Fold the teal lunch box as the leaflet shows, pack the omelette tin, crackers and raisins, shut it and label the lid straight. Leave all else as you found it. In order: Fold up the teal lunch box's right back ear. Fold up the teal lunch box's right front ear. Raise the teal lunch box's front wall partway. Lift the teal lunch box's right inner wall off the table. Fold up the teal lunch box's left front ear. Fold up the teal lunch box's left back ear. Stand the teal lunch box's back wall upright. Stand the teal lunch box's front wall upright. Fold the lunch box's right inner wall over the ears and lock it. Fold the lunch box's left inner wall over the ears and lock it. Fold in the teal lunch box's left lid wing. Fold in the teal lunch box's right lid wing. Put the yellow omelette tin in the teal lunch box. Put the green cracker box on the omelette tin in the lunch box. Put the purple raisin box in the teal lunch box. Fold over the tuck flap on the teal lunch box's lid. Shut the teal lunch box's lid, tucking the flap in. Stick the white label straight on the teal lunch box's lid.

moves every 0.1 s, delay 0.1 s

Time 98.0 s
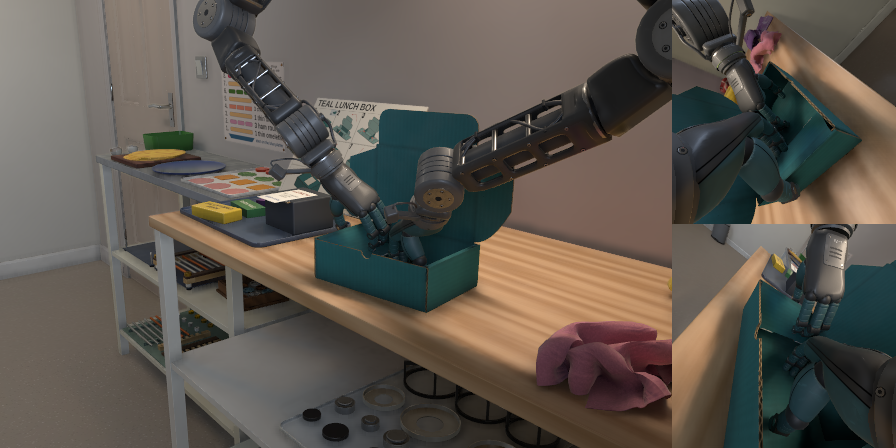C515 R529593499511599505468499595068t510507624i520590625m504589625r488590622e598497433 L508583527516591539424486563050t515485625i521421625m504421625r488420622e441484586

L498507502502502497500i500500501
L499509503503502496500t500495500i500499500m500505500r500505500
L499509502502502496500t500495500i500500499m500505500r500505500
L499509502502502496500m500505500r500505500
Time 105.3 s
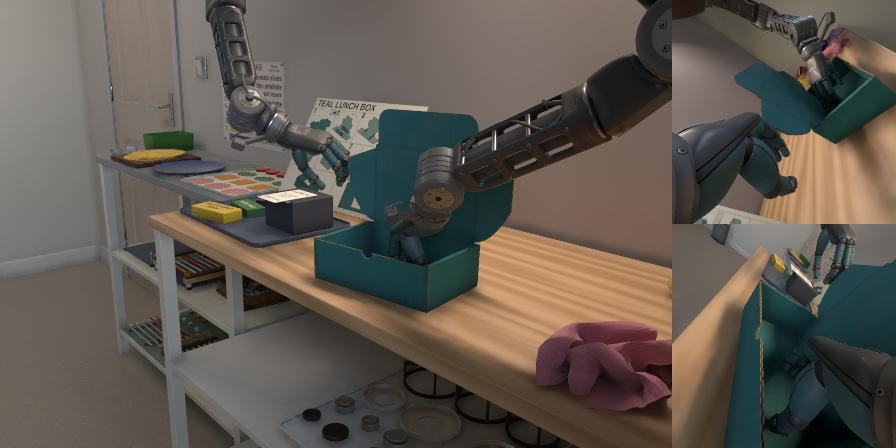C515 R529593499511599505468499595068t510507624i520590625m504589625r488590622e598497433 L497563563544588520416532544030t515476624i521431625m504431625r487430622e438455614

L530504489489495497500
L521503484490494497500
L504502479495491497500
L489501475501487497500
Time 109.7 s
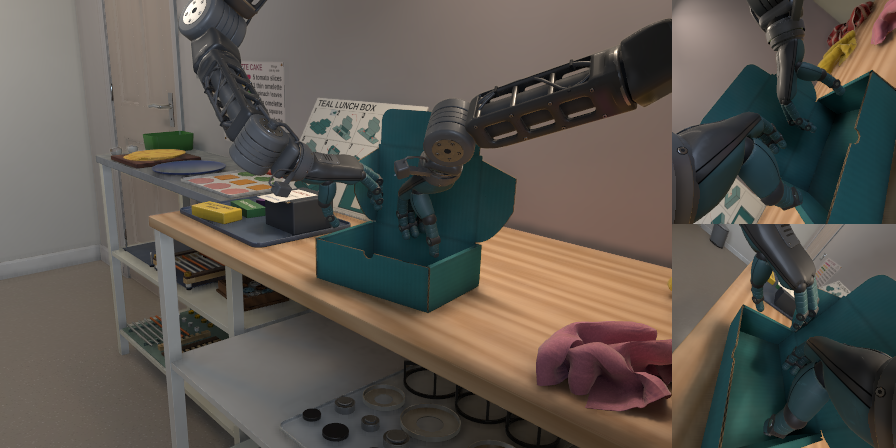C515 R533572497512599509467495594076t515502624i521592625m504592626r488593622e605490426 L507568515526586544408536485067t515494624i521412625m504412626r487411622e440487561

R528474480507498501500t500511500i500488500m500488500r500489500 L517517498491515513500
R538489472507498501500t500511500i500488500m500488500r500488500 L512522499491515514500
R544499469507498500500t500511500i500488500m500488500r500488500 L507524501492515514500
R544500469507498500500t500510500i500488500m500487500r500488500 L505525502492514513500
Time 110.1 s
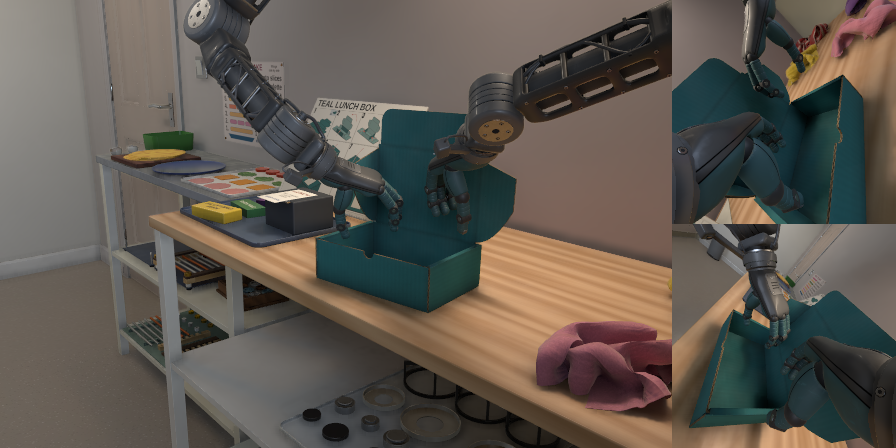C515 R545563489510598519465486592054t515512625i521581625m504581626r488582622e616476417 L512575514516595527401516502070t515496624i521411625m504411626r487410622e440488569

R543501469507498501500t500509500i500493500m500494500r500493500 L503525502491514513500
R544501470507497501500t500508500i500495500m500494500r500495500 L503525502492513512500
R545502480507497501500t500503500i500497500r500497500 L502523502495508507500
R545502495507498501500t500499500i500499500m500499500 L500521500
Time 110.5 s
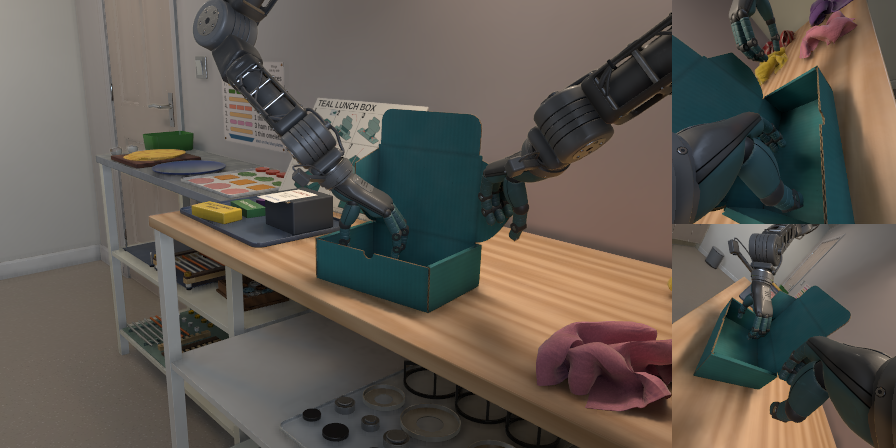C515 R564563477508595529461476589034t515522625i521571625m504571626r488572622e625459411 L513586514503599515402500520070t515496624i521411625m504411626r487410622e443489576

R541503515507498501500t500505499i500496499m500497499 L499517500
R534503531507498501500t500502500i500499500m500500499 L499513500
R519504541507498501500 L500511501
R503505540507498501500m500501500 L500511500
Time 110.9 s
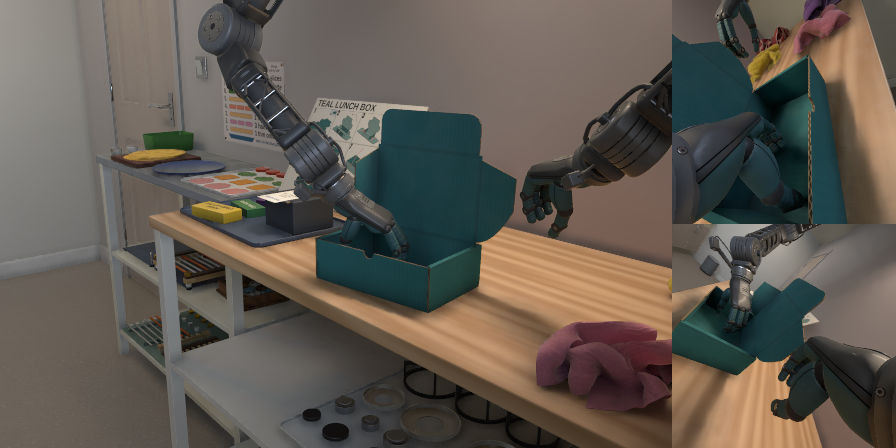C515 R579564485506592539459467585029t515525624i521568625m504569625r488570622e629454413 L513592514503599514402500521070t515496624i521411625m504411626r487410622e446491575

R490504533507498501500e501524514 L500512500
R483503522507499500500 L499515501
R479502503506505499500 L498515502i502498501
R476500486504512497500 Lt503498501i503496501
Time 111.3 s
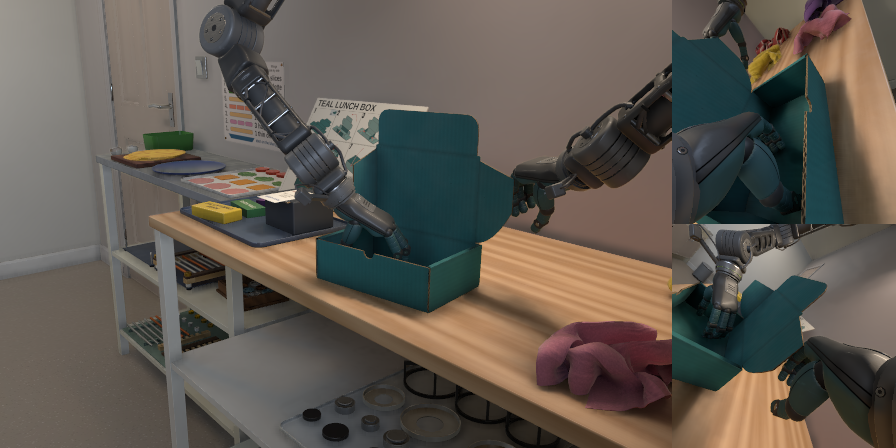C515 R575565498504588548458458580030t515524625i521569625m504570625r488570622e629463418 L514593513504599513402501520070t513498624i518414625m504411626r487410622e447492574

R475501477503516496500 L497515504
R475501478503517496500i500501500 Lt504497501i504495501
R472501482503516496500 Lt505497501i504494501
R468500488503516495500 Lt505497501
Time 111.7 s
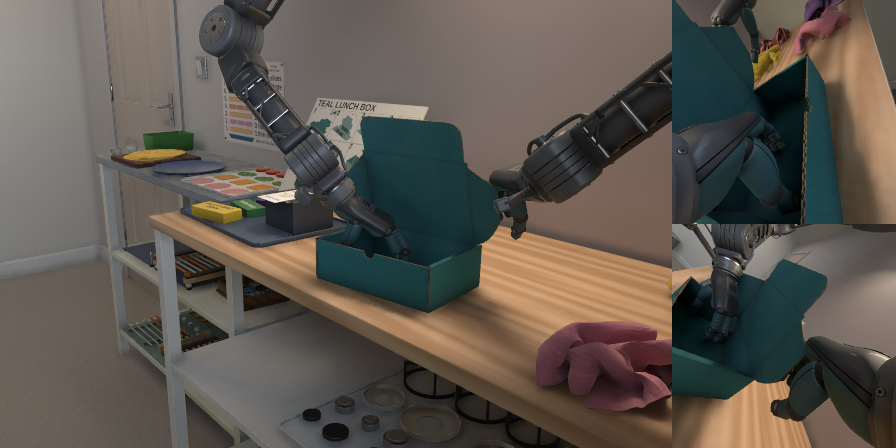C515 R566566490518585550475455586030t515524625i521569625m504570625r488570622e621469415 L514593513504599513402501520070t512497624i518414625m504411626r487410622e446492574

R466500496503516495500 Lt506496501i505493500
R466500504503517495500
R470499513503517495500 Lt506496501i506492500
R473499520503516496500i501501500 Lt507496501i506492500
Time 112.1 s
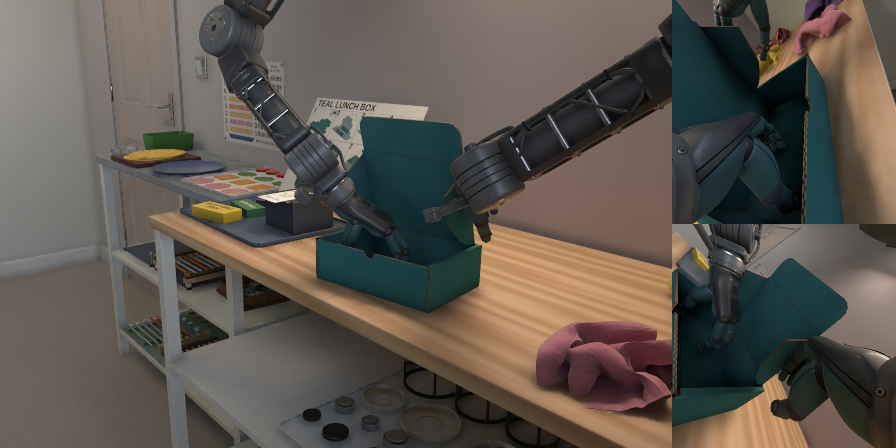C515 R553566489535581547492452587030t515524625i520569625m504570625r488570622e607480415 L514593514504599513402501520070t513497624i518413625m504411626r487410622e446492574

R482500526503516496500 Lt507496501i507492500
R489501528503516496500 Li507492500
R494502527503516495500 Li507492500
R499503525503516495500m501502501 Li507492500
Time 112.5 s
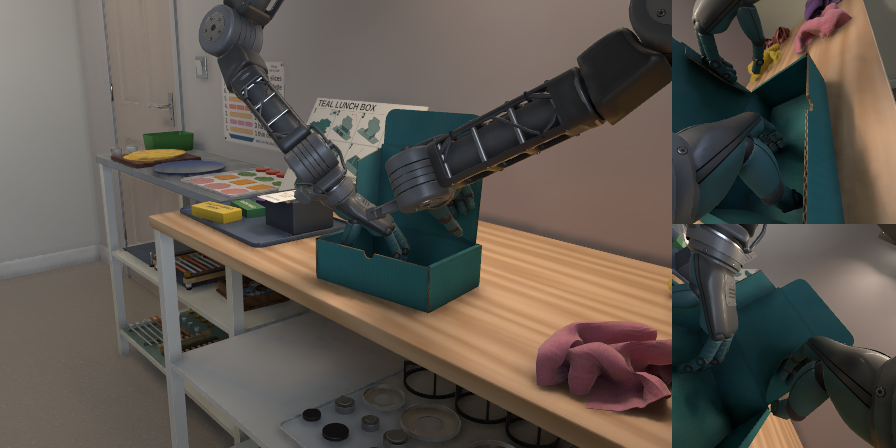C515 R546566499549576542509448585029t515524625i521569625m504567624r488570622e590491420 L514593514503599513402501520069t514496624i520412625m504411626r487410622e446492574

R502503520503516496500 Lt506497501i507492500
R503503515503515496500m501503501
R502502508501510498500 Lt506497501i507492500
R501500503500504499500m500503501 Li506492500
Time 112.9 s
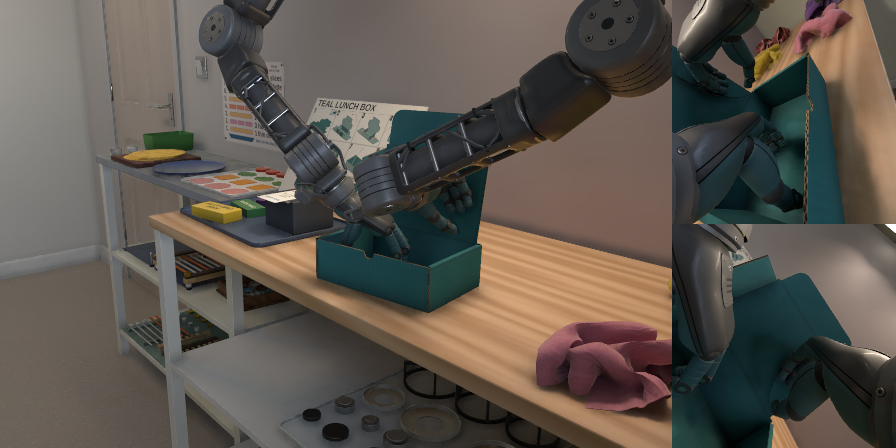C515 R547567506562571533524443579029t515524625i521569625m504568625r488570622e577497427 L514593514503599513402501520070t514496625i522411625m504411626r487410622e446492574

Rm500503501
R502500498m500503501 Lt507497500
R498499492499497501500m500503501 Lt502498500i501500500m500501500
R494497484497494503500 Lt501493500i499504500m500502500
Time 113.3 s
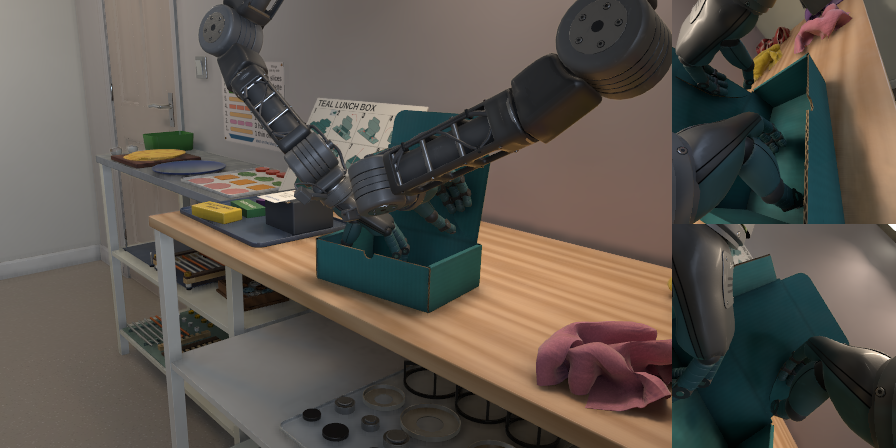C515 R546567506562571532525443578030t515524625i521569625m504569626r488570622e575498428 L514593514503599513402501520070t515495625i522410626m504411626r487410622e446492574

R488497478496492504500 Lt501489500i499507500m500503499
R484498476496492504500 Lt502490500i501505500m500502499
R481498477497492503500 Lt503492501i502503501m501500500
R481499478497492503500m499501500 Lt503494501i502502501m500498501
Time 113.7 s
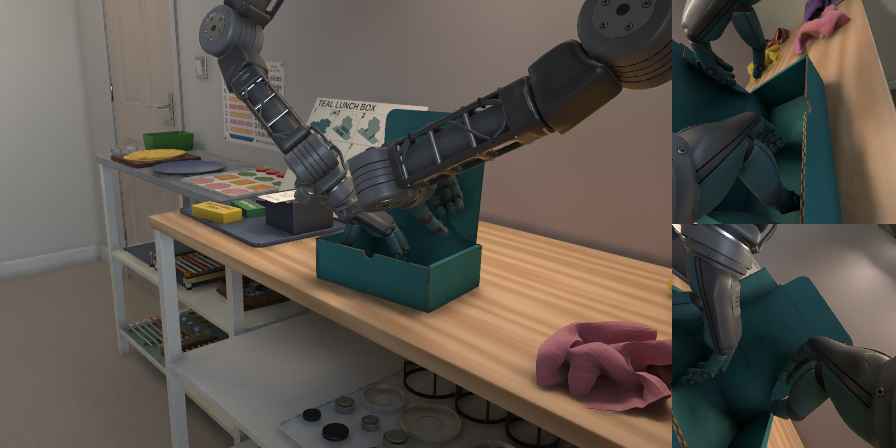C515 R541566497555576535519448584031t515524625i521569625m504571626r488570622e578495423 L514593513503599512402501520069t512497624i519411625m504414625r487410622e446492574

R483499480496493503500 Lt503495501
R486499483496493504500m500499499 Lt503496501i502501501m500499500
R492500490
Lt504497501i502500501m500499500
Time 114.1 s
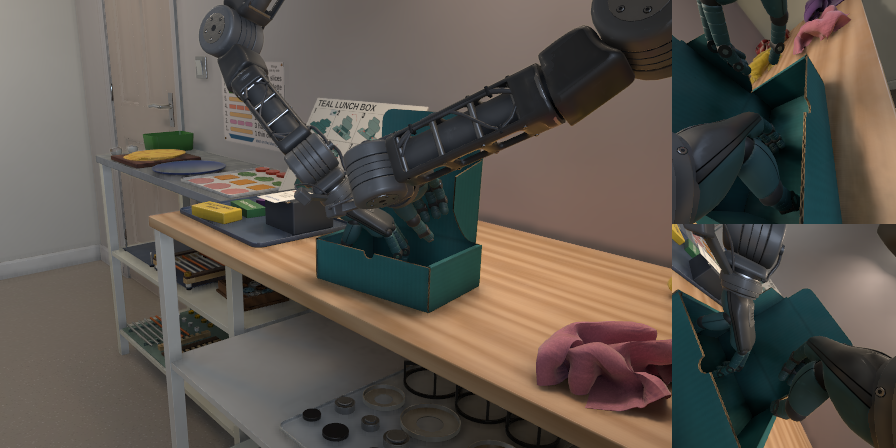C515 R534566490547580536512453588031t515524625i521569625m504571626r488570622e580492419 L514593513503599512402501520070t511497624i519412625m504412626r487410622e446492574

R500500500m500499500
hold
hold
Lt504495500i502501500
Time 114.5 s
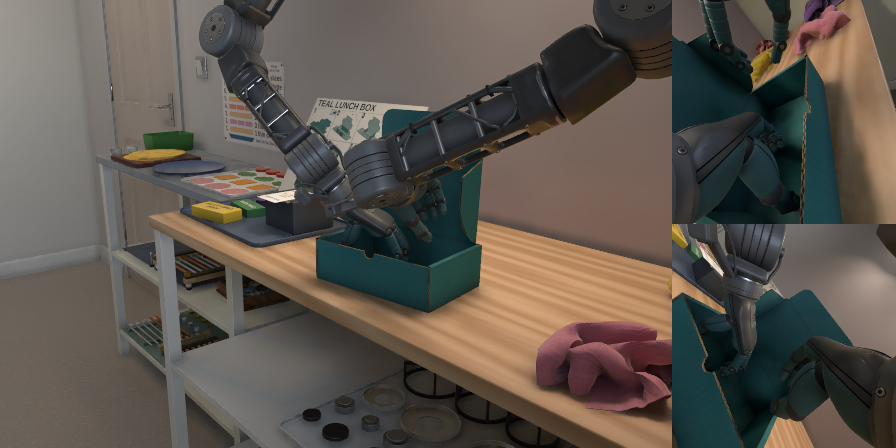C515 R533566489547580536512453588030t515524625i521569625m504570625r488570622e580491419 L514593513504599512402501520071t511497624i518412625m504411626r487410622e446492574

Lt504494500m500501499
R501499500
L498515505t504495501
Lt504496501i502501501m500499500
hold
Lt504497501
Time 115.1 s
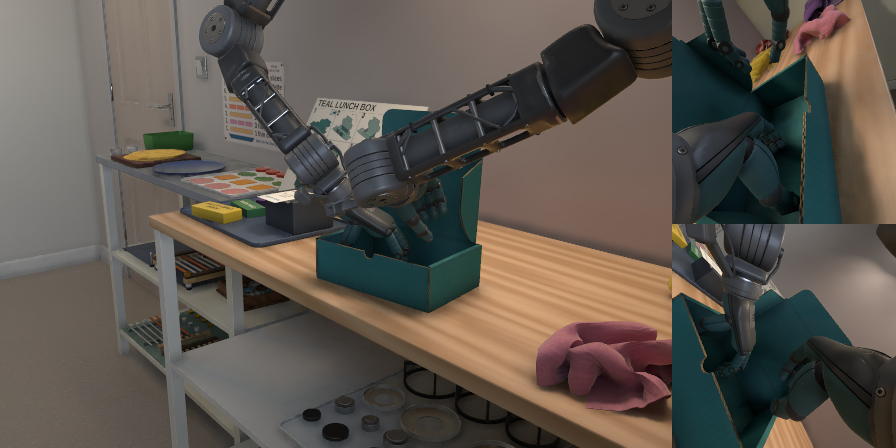C515 R534566490547580536512453588030t515524625i521569625m504569625r488570622e580491419 L514593513503599512402501520071t511497624i518412624m504412625r487410622e446492574

R496498493499500502500t500488500i500512500m500512500r500512500 L497508504i502500501
R488494481497502505500t500485500i500515500m500515500r500513500 L496495504t504500501i502497501m500497501r500498500e499498506
R494490467496504508500r500512500 L495477501t503503501i502496501m500495501r500496500
R516488458495505510500 L496457498t501505500i501496500m500495500r500496500
R536489450495505510500 L494447494
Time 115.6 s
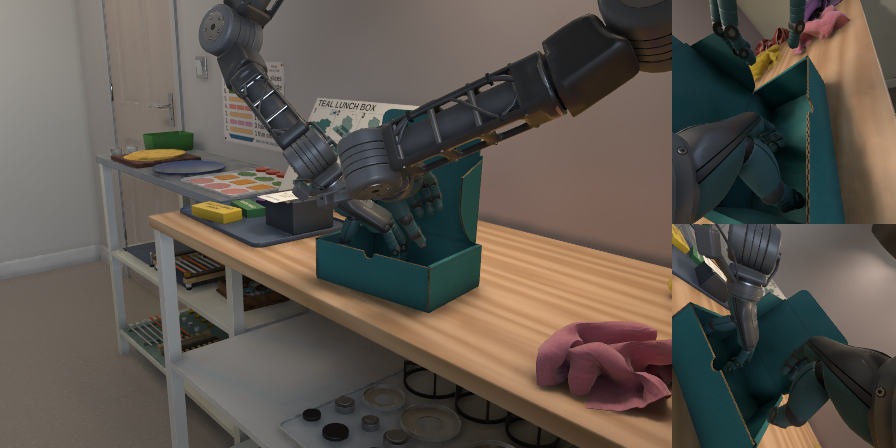C515 R531563482543585532518457589056t515511625i521583625m504583625r488582622e581488415 L512589514503599514402500520073t515497625i520409626m504409626r487408622e445491576

R541490447496504509500e545466479 L491447493500498500500
R526493444496504509500 L479455490500497500500i500499500
R505496441496505509500 L467467486500496500500
R483498442495505509500 L456481492499496501500
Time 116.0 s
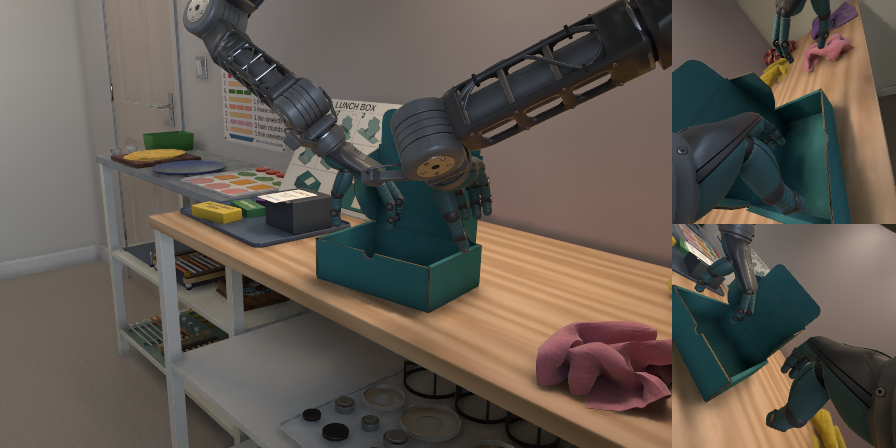C515 R545559461532592524528467590060t515509625i521584625m504584625r488584622e597475407 L508569511502599513402500518079t515500624i521406625m504406625r487406622e437482579

R474499448495504509500 L452491508499496500500e488478518
R476500460496504509500 L456497527500496500500
R480500469496505509500 L461500538500495500500
R488501481496504507500 L470501542499495500500
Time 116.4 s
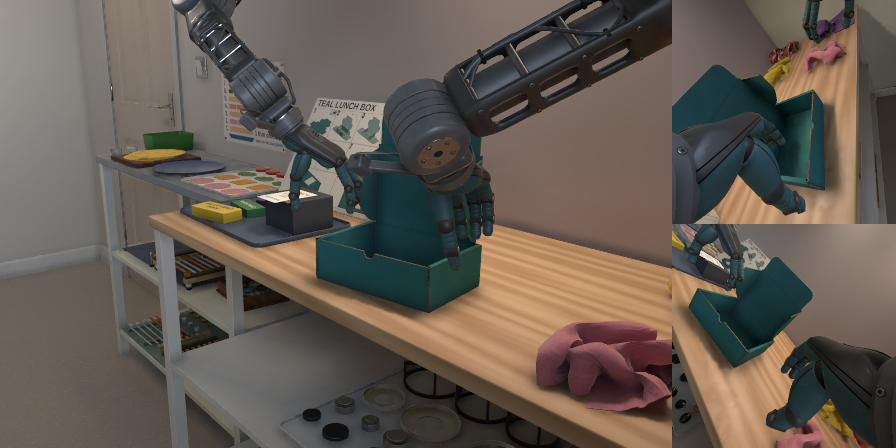C515 R537559439521597516538477590060t515509625i521584625m504584625r488584622e595471403 L490563513501599512401500513080t515500624i521406625m504406625r487406622e431473585

R495501492 L478501544499496500500
R499501499499500501500 L486501539499496500500
R500500500 L491501530499496500500
L495501518500496500500
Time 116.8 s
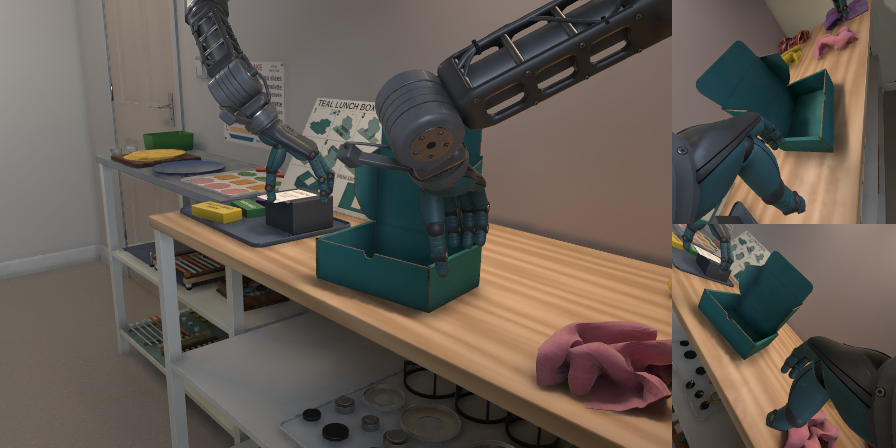C515 R533559433515598512542483589060t515509625i521584625m504584625r488584622e594470402 L479563530501599511400500506080t515500624i521406625m504406625r487406622e430463598

L498500508
hold
hold
L500501500
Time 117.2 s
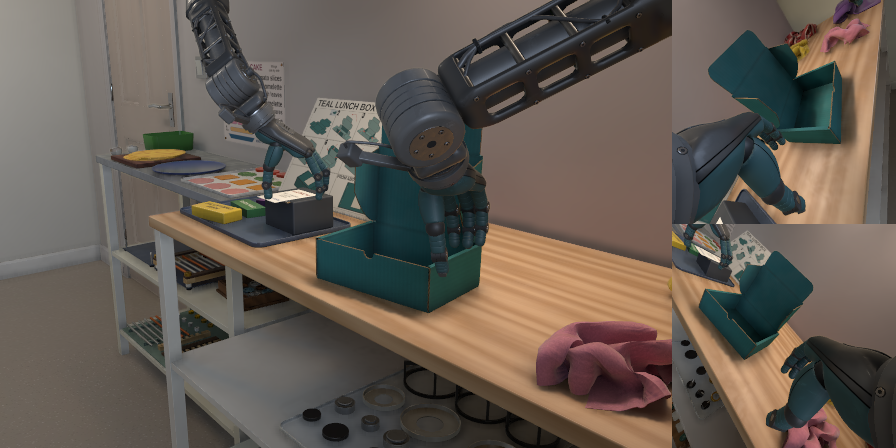C515 R533559433515598512542483589060t515509625i521584625m504584625r488584622e594470402 L478563535500599511400500503080t515500624i521406625m504406625r487406622e431460601

hold
hold
R499501500 L500501499
hold
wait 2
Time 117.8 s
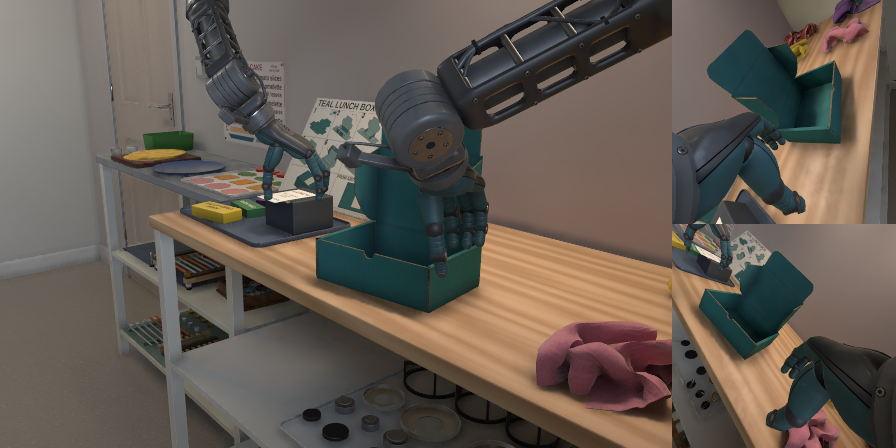C515 R533559433515598512542483589060t515509625i521584625m504584625r488584622e594470402 L478563535500599511400500503080t515500624i521406625m504406625r487406622e431461601

hold
B500501506
B500504516
B501507529
B501509541
B501512552
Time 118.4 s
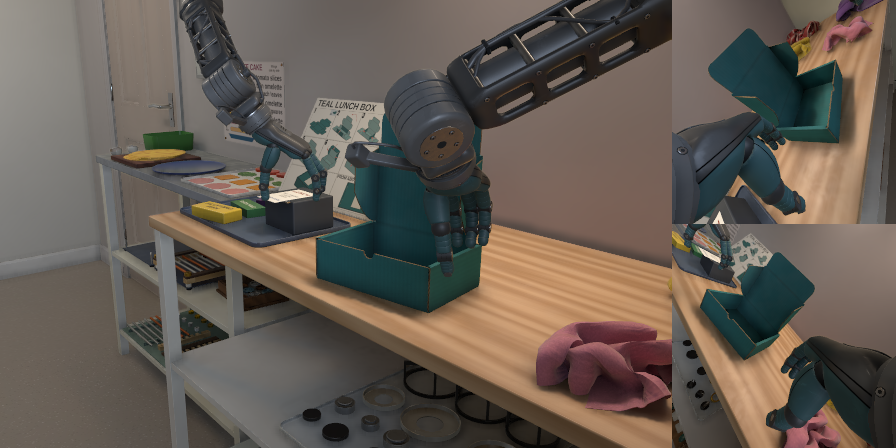C515 R535559435514598512538483591060t515509625i521584625m504584625r488584622e598470406 L476563534500599511400500499080t515500624i521406625m504406625r487406622e426461598

B501514561
B503516568
B504517574
B505518579
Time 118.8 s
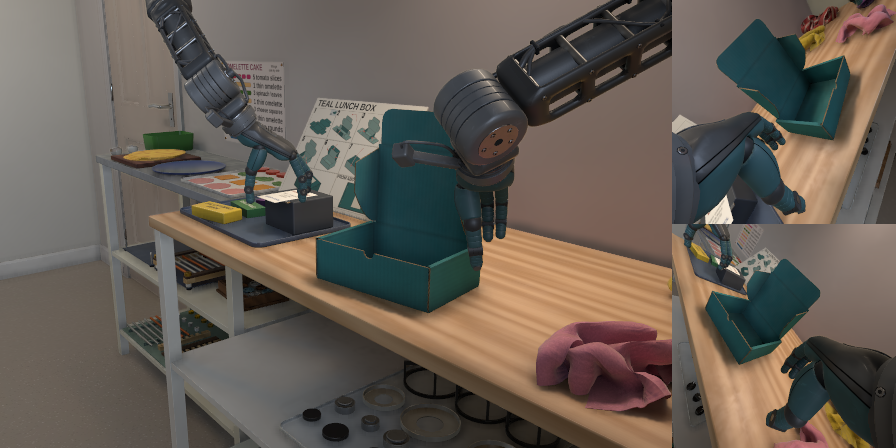C515 R544559441512598514523483596060t515509625i521584625m504584625r488584622e611470424 L469563529498599511402500482080t515500624i521406625m504406625r487406622e410461584

B506519581
B507519581
B508518580
B508516576
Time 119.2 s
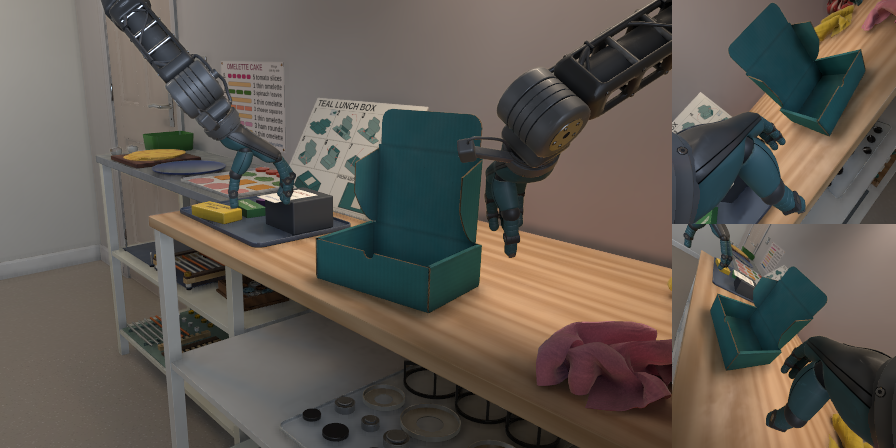C515 R556559454508598517500483599060t515509625i521584625m504584625r488584622e624470452 L463563522496599510408500460080t515500624i521406625m504406625r487406622e392461562

B508514571
B508512564
B508510555
B507508545
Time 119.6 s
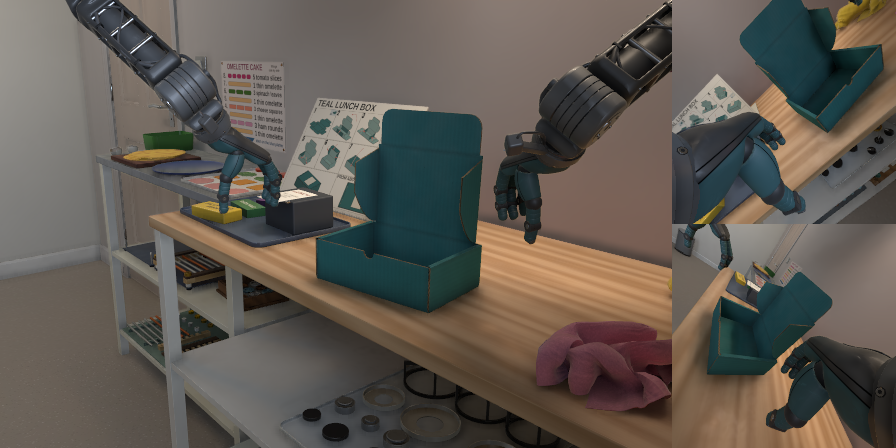C515 R565559469505598518479483596060t515509625i521584625m504584625r488584622e632470481 L459563516494599509419500442080t515500624i521406625m504406625r487406622e382461540

B505506534
B503503522
B501501510
hold
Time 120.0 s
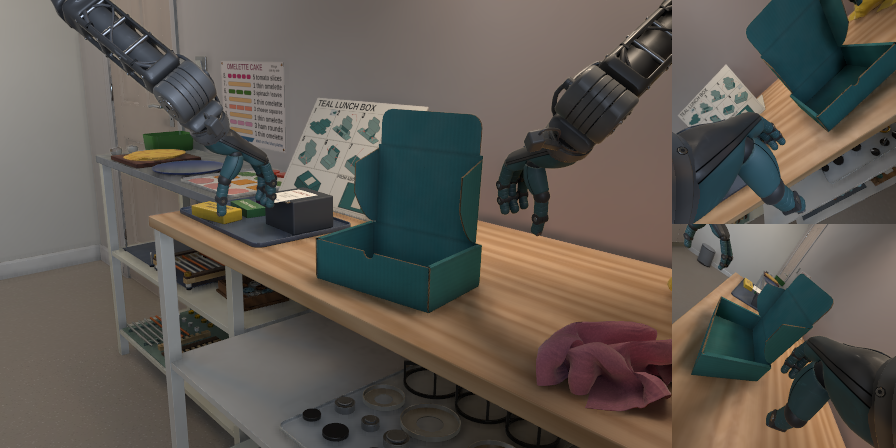C515 R568559477503598518469483594060t515509625i521584625m504584625r488584622e634470496 L458563513493599508425500433080t515500624i521406625m504406625r487406622e379461528

hold
hold
hold
hold
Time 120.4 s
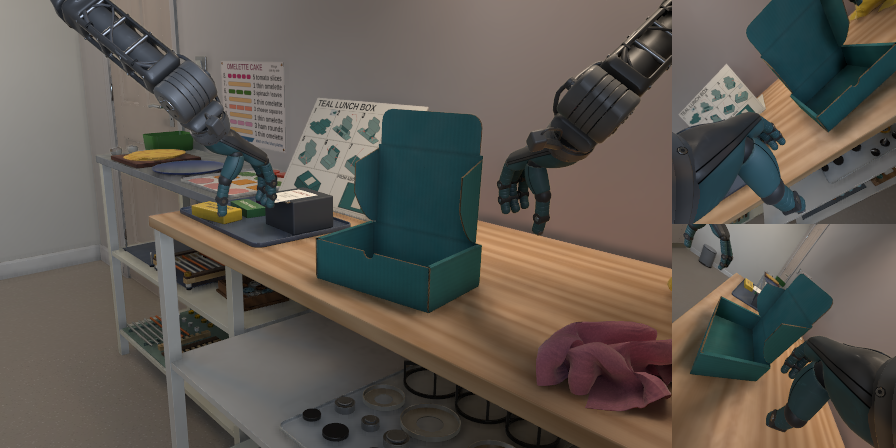C515 R569559477503598519469483594060t515509625i521584625m504584625r488584622e634470497 L459563513493599508426500433080t515500624i521406625m504406625r487406622e379461528

L495500516
L490501533
L484502551
L483502559
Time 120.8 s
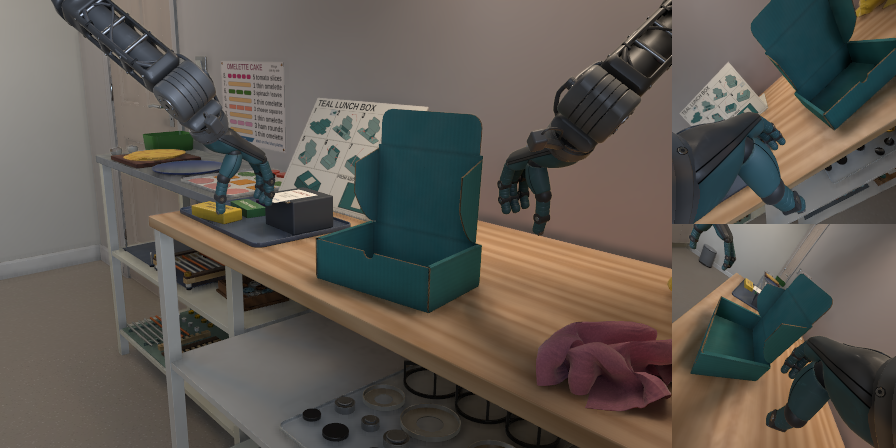C515 R569559477503598519469483594060t515509625i521584625m504584625r488584622e634470497 L457563519493599508426500433080t515500624i521406625m504406625r487406622e378459531

L481501564500499499500
L480501564499498499500r500502500
L480501564499498499500t500493500i500504500m500502500
L481501565499498499500t500498500i500503500
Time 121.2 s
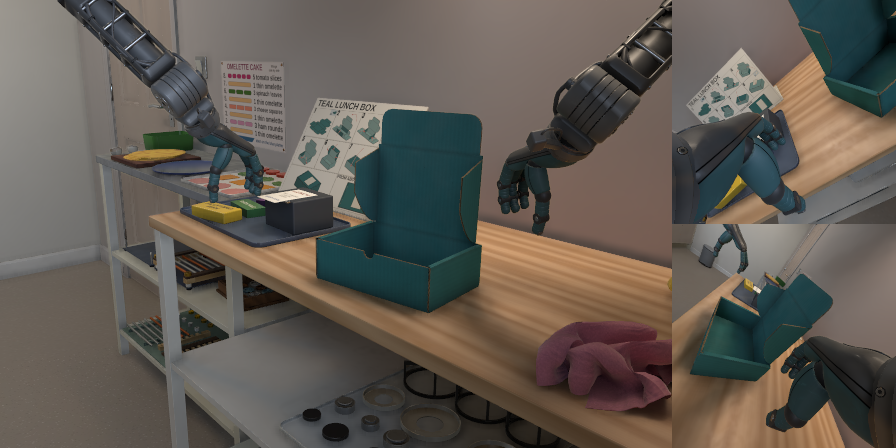C515 R569559477503598519469483594060t515509625i521584625m504584625r488584622e634470497 L448564544493600507427500432080t515500624i521406625m504406625r487406622e373450542

L480502565499498498500t500490500i500506500m500504500
L480502565498497498500t500502500i499500500m500501500
L480502565498497499500i500499500
L480502564499497499500
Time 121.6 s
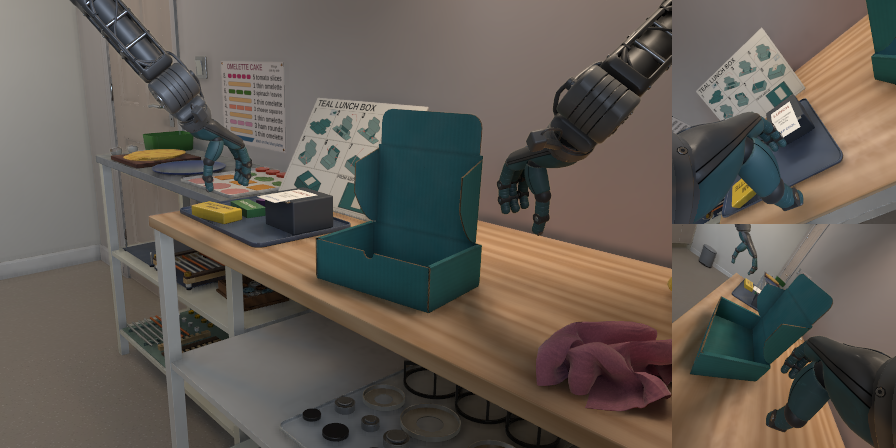C515 R569559477503598519469483594060t515509625i521584625m504584625r488584622e634470497 L440565571495600505429500430069t515493625i521411625m504409625r487407622e372443550

L480504564499498498500
L480507562499498498500
L482513557499497499500
L484517549499497499500
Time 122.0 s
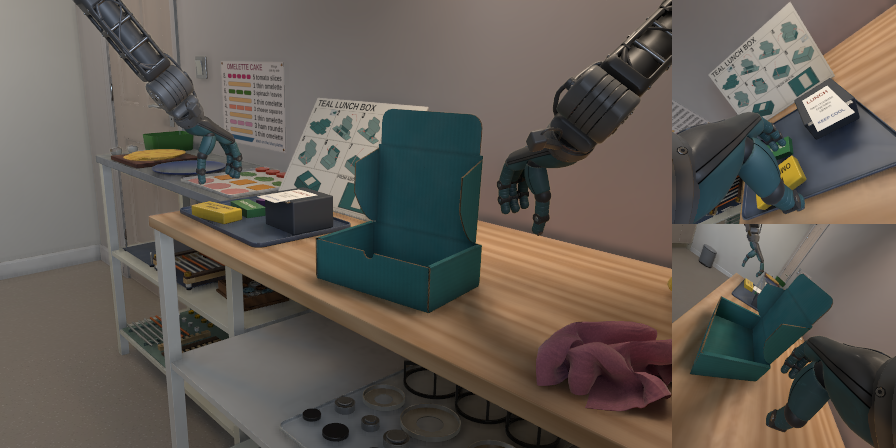C515 R569559477503598519469483594060t515509625i521584625m504584625r488584622e634470497 L431567597498600502431500427075t515498625i521409625m504408625r487407622e372444553

L488516538498497498500
L490513527
L495507514
L498503504500499500500
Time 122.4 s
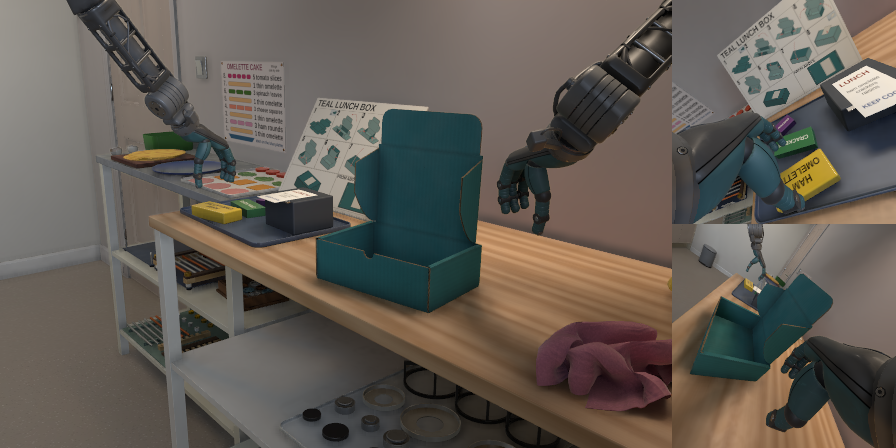C515 R569559477503598519469483594060t515509625i521584625m504584625r488584622e634470497 L425573614500600500434500425075t515498625i521408625m504408625r487407622e375451558

hold
hold
hold
hold
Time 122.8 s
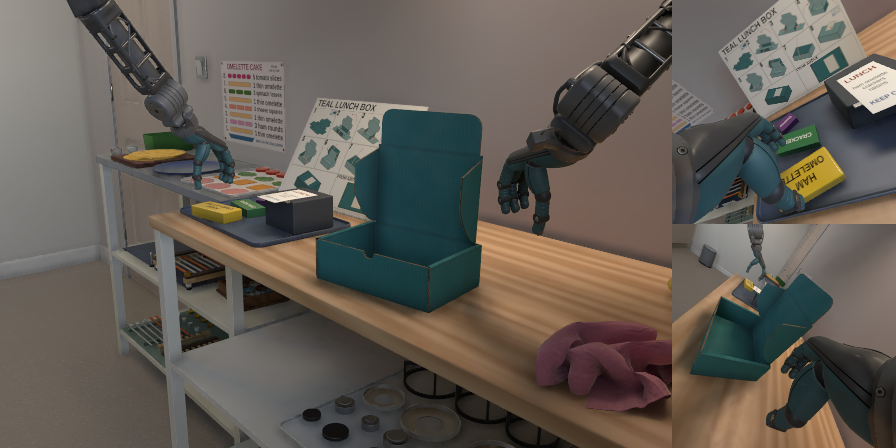C515 R569559477503598519469483594060t515509625i521584625m504584625r488584622e634470497 L425574615500600500435500424075t515498625i521408625m504408625r487407622e375452558

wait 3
L501506499t500497500i500502500m500501500r500503500
L502514499t500488500i500507500m500504500
L503523499t500496500i500503500m500502500
L503526501t500487500i500508500m500505500
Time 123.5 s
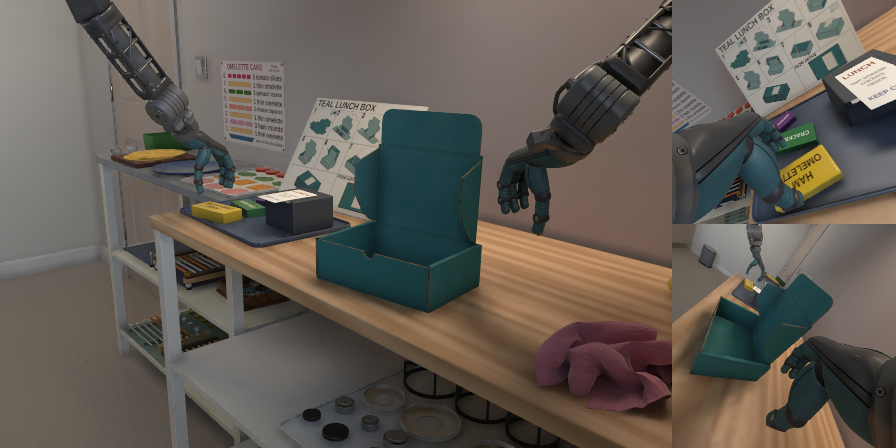C515 R569559477503598519469483594060t515509625i521584625m504584625r488584622e634470497 L425577615500600500435500424065t515492625i521413625m504410625r487410622e376455558

L502527500t500505500i500497500m500499500
L501524499m500499500
L500519499i500495500
L500513500t500497500i500504500m500505500r500505500
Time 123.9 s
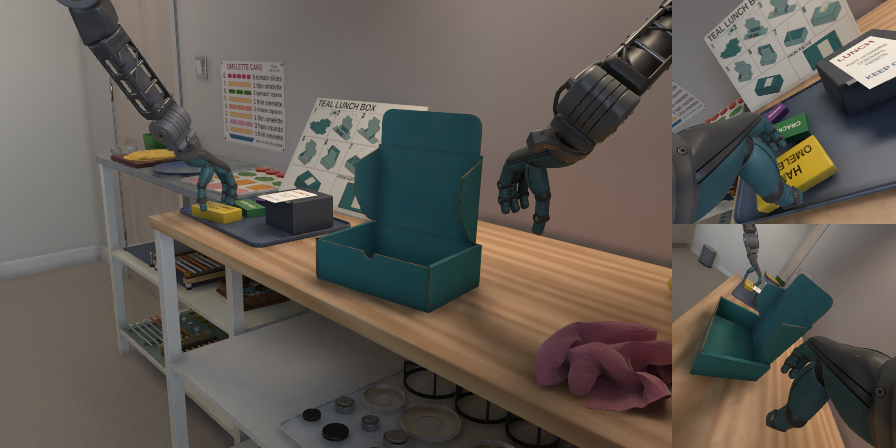C515 R569559477503598519469483594060t515509625i521584625m504584625r488584622e634470497 L426588614500600500435500424068t515494625i521411625m504411625r487410622e380465556

L500507500t500496500i500505500m500505500
L499502500m500505500r500505500
L499500499m500501500
Lt500489499i500506500m500503500
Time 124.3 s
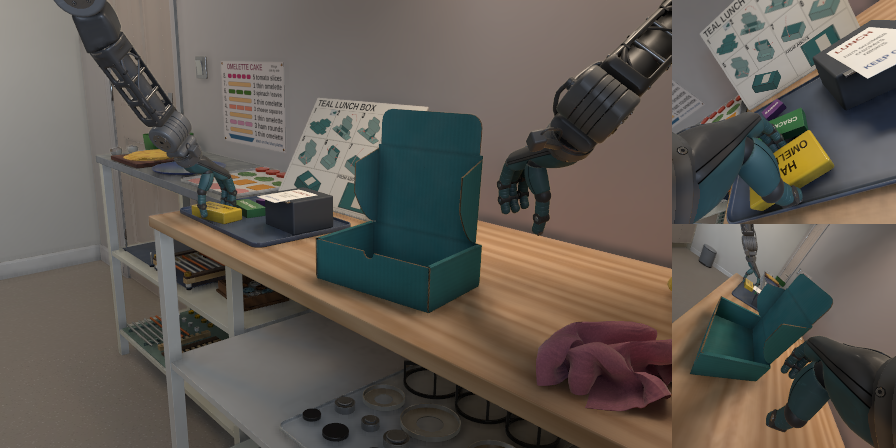C515 R569559477503598518469483594060t515509625i521584625m504584625r488584622e634470497 L426591614500600500435500424060t515491625i521416625m504416625r487415622e382468555

L499500499t500497500i500503500m500502500
Lt500489499i500508500m500505500r500506500
Lt501480497i500513499m500508499
Lt502473495i500516498m500509499
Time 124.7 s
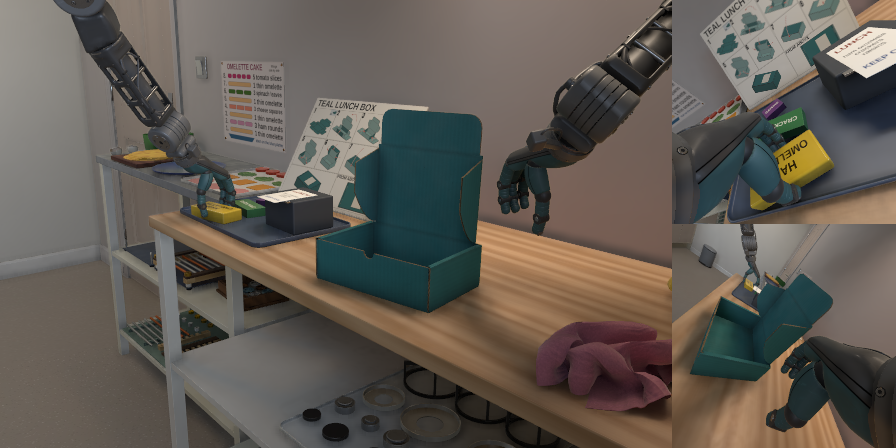C515 R569559477503598519469483594060t515509625i521584625m504584625r488584622e634470497 L425591614500600500435500424054t515487625i521419626m504418625r487418622e382468555

hold
Lt501470493i499518497m500510498r501504499
hold
hold
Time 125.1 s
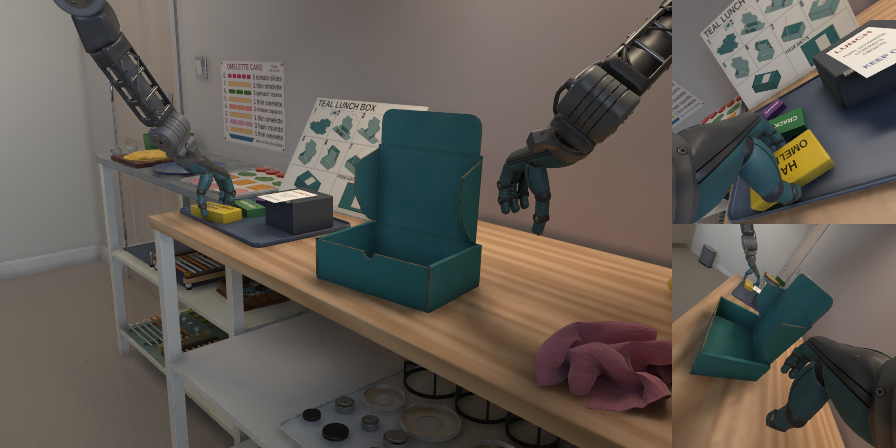C515 R569559477503598519469483594060t515509625i521584625m504584625r488584622e634470497 L425591614500600500435500424052t516486624i521419626m504419625r487419622e382468555

L500489500
L501477500
L500459500
L503446496
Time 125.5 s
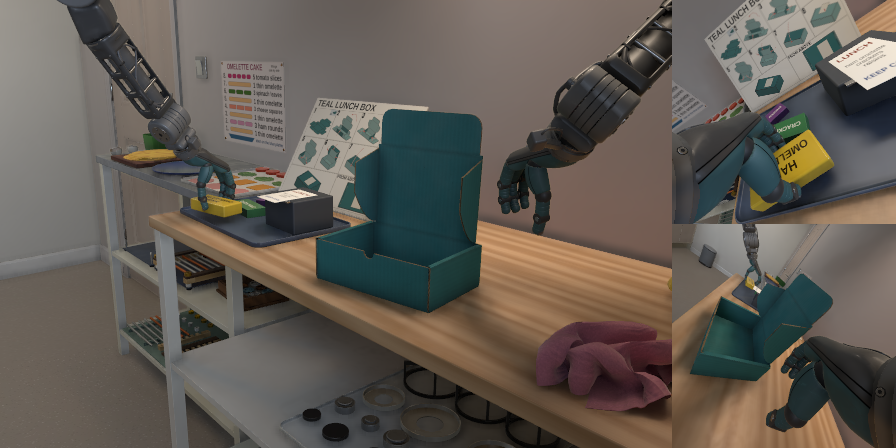C515 R569559477503598519469483594060t515509625i521584625m504584625r488584622e634470497 L426584614500600500435500424052t516486624i520419626m504419625r488419622e380464555

L510447482
L520459466
L529476453e494477494
L532488450500501500500
